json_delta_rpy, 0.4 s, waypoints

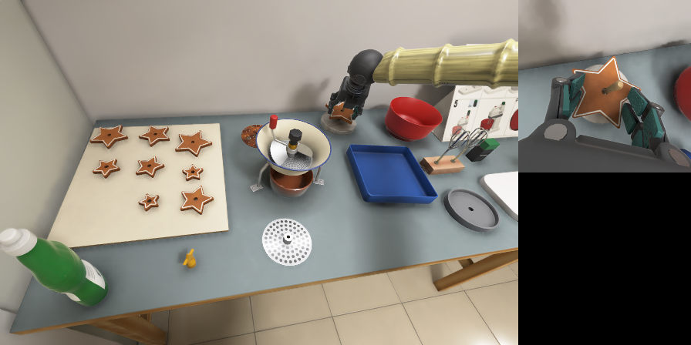R 803 -594 78, 35 -35 -87, -71 -71 0, 73. Base. Camera 314 38 555, 55 -35 -76, -45 -89 8

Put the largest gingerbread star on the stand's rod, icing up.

{"arm": {"position": {"x": -0.3, "y": 0.6, "z": -30.4}, "rotation": {"roll": 0.1, "pitch": -0.1, "yaw": 0.1}, "grip": 0.63}}
